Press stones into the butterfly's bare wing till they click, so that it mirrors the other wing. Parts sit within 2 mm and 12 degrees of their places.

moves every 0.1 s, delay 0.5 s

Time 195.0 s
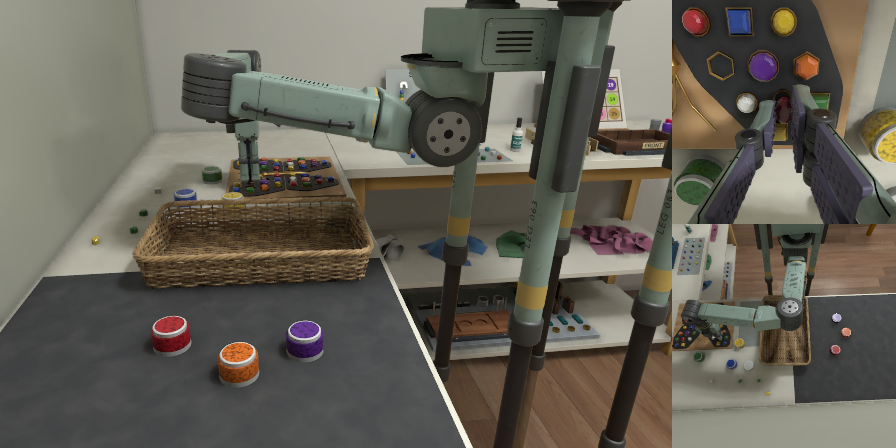C523 R450597548500600500512500401012e453533458

R500513500
R500512500
R500511499
R500507499
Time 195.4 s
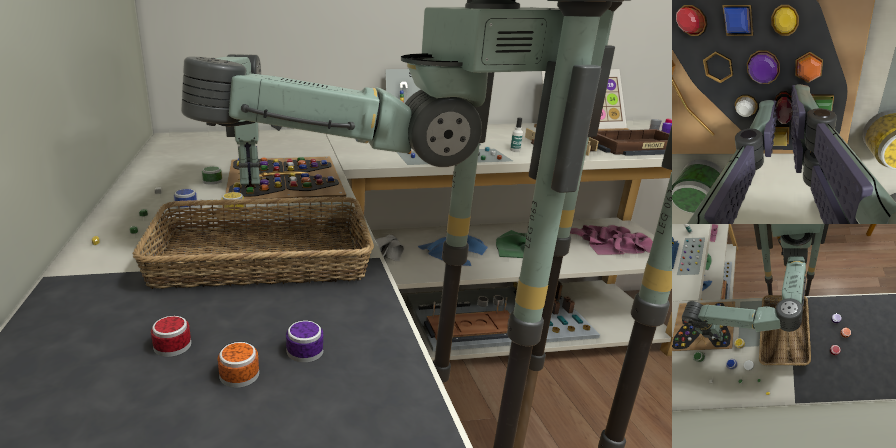C523 R449600549500600500512500401012e453535458

R500502499
R500501500
hold
hold
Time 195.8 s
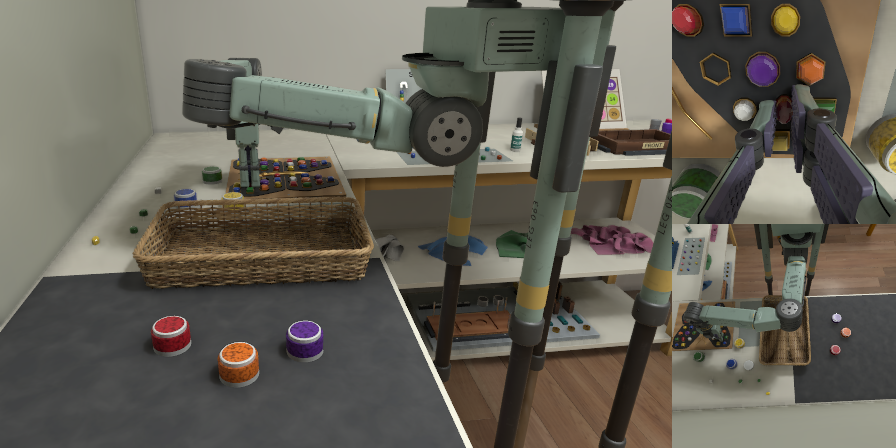C523 R449601549499600500512500401012e453535458

R500501500500500500510
R500501500500500500506
hold
hold
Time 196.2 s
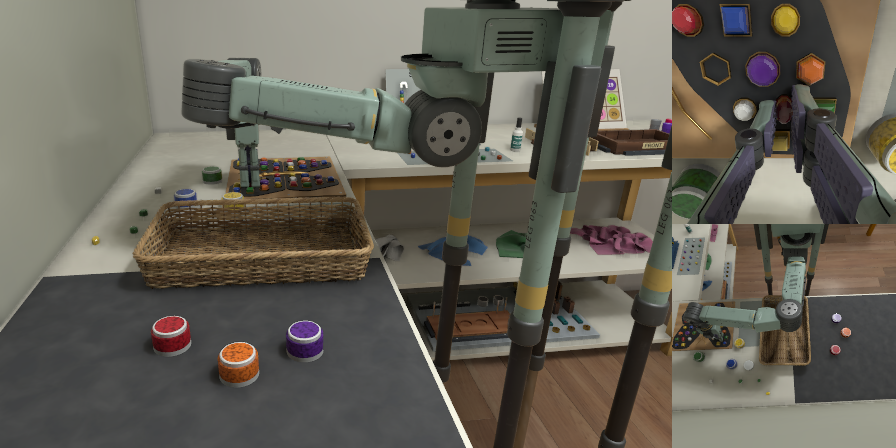C523 R449601549500600500512500401012e453535458

hold
hold
R499488499500501500500
R496477497500503500510
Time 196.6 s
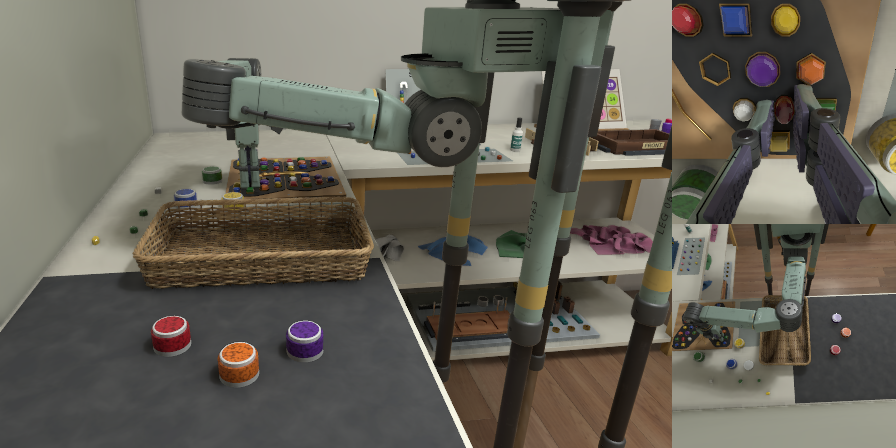C523 R449602549500600500512500401018e453535458

R483473488500505500500e501493490
R468478478500507500500
R455487470500507499500
R452495467500508500500
R451499466500508500500
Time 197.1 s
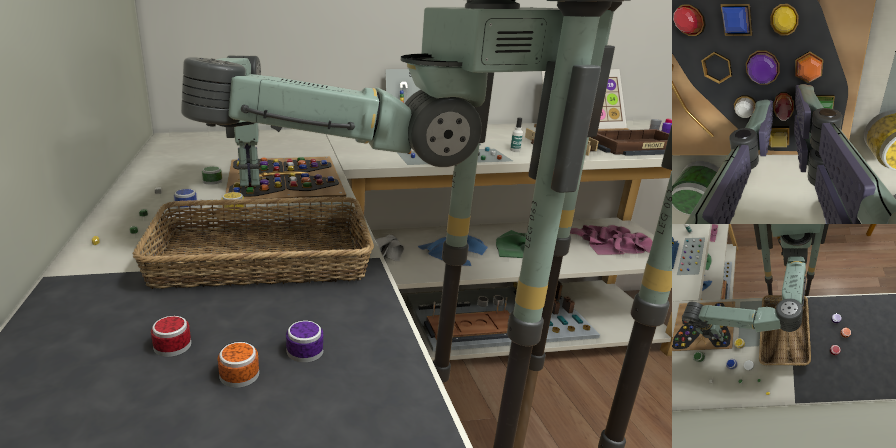C523 R449597548500600500511500401019e453533458

R450500465499508500500
R450501466499507500500
R449501466500507501500
R450501466500508501500
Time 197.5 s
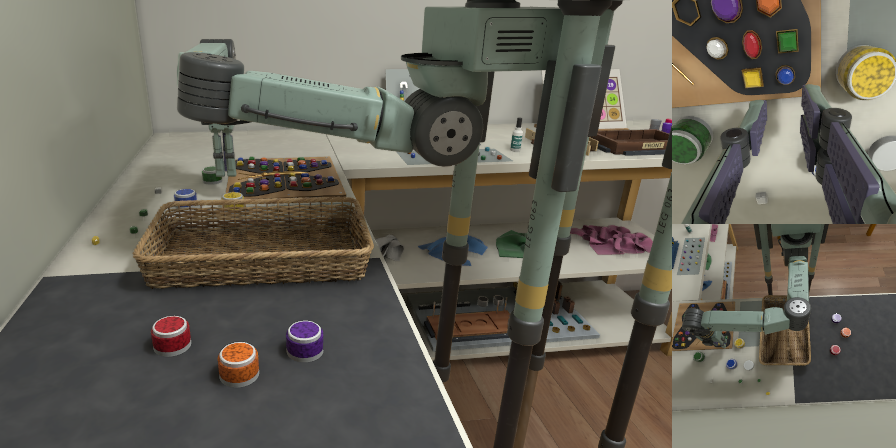C523 R433591537500600500500500400028e453533449

R454501468500508501500
R464504476500507501500
R478507485500505501500
R489506493
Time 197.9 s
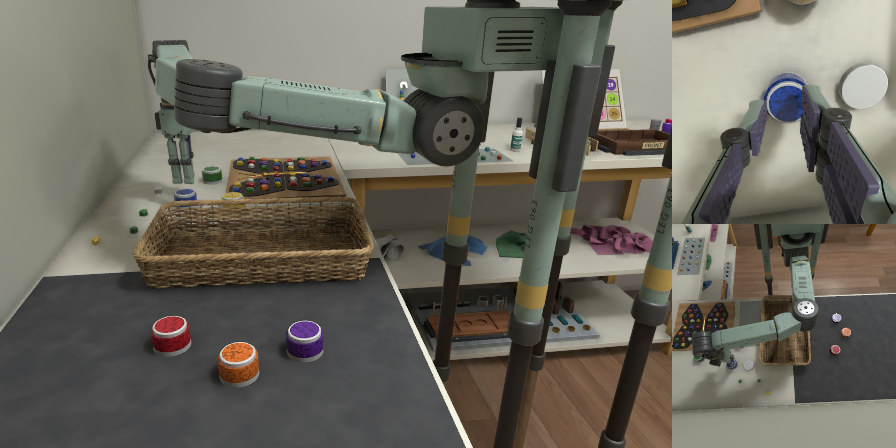C523 R412591523501600500490500401028e454535443

hold
hold
hold
hold
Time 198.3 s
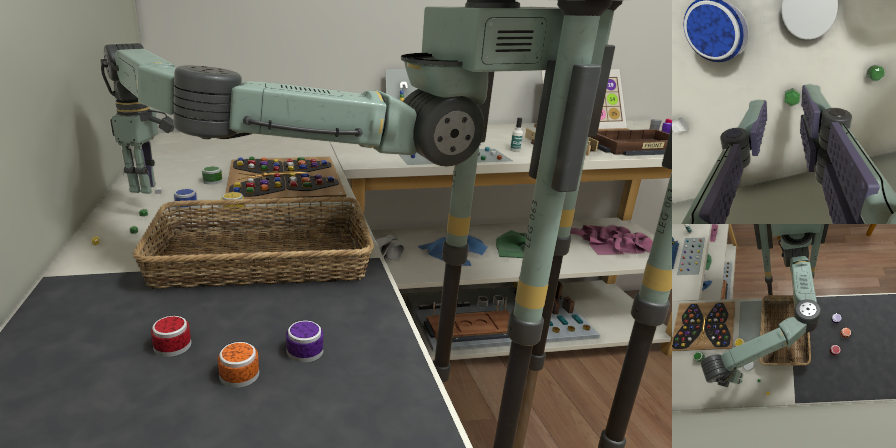C523 R397592513500600500480501402028e454536442

R501506500500502500500
R501513500500503500500
R501520500500503500500
R501523501500503500500
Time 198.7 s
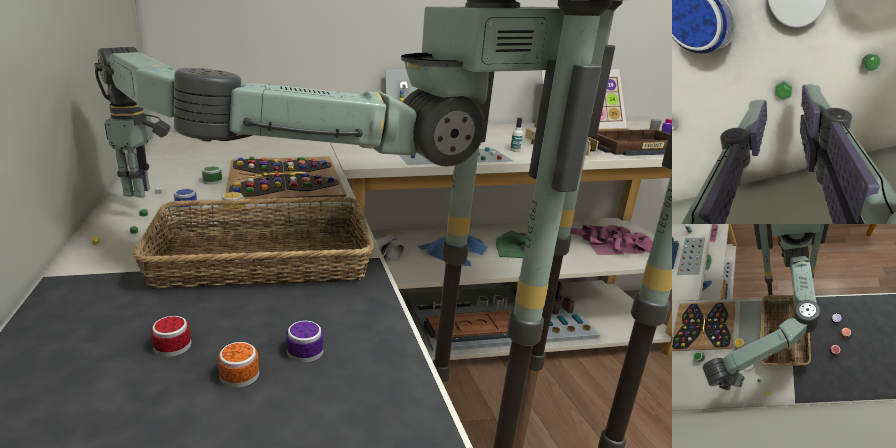C523 R396593512500600500479500402028e454537442

R501521500
R500516500
R500508500
R500504500
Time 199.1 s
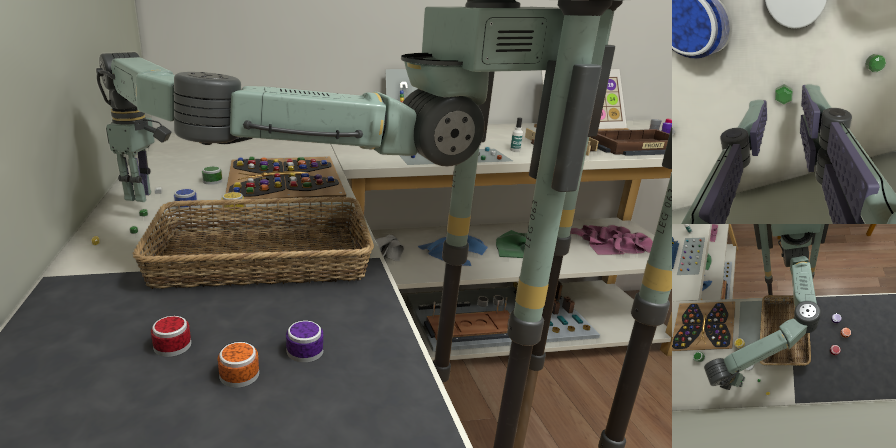C523 R396598512500600500476500403028e453539442

hold
hold
R500500500500500500472
hold
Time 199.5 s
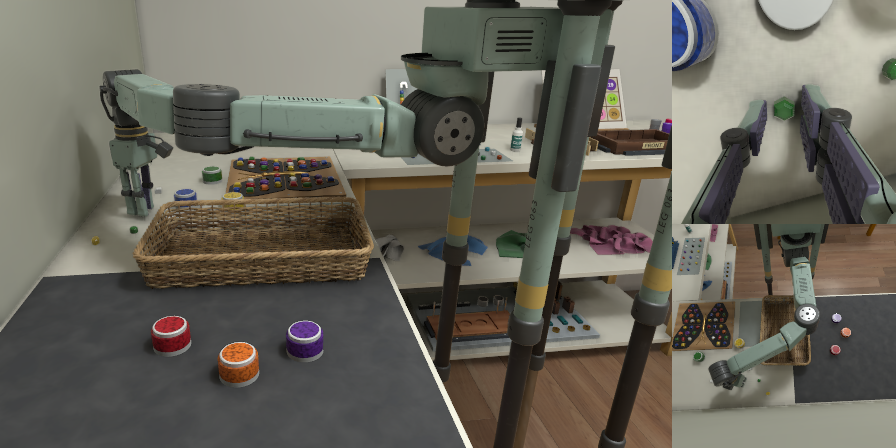C523 R397604512500600500475500403028e453542442

hold
hold
hold
hold
hold
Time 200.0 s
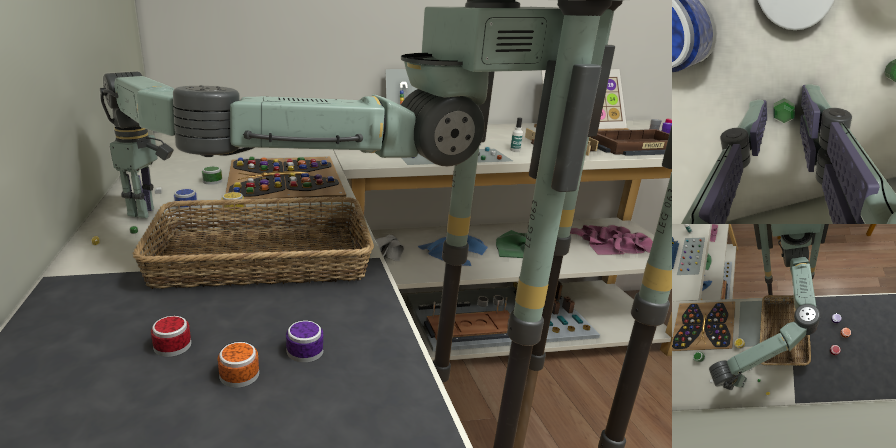C523 R397605512500600500475500403026e453542442

hold
R500489501
R502478502500498500500
R511468510500496500500
